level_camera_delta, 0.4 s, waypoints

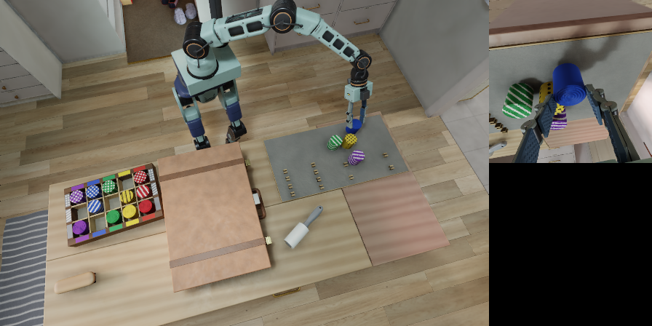R 511 1017 618, 21 86 -47, 91 0 41, 53. Base. Camera 1116, -1 93 37, 100 1 0

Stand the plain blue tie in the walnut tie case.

R474438487500502500494 B500500500
